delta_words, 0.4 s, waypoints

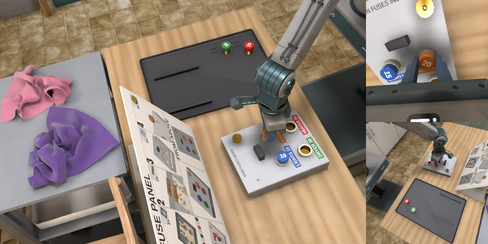R 127 936 578, 0 100 0, -12 0 99, 31. Camera 999, -9 83 55, 99 11 0

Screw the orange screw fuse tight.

R right 0 cw 55 close 30
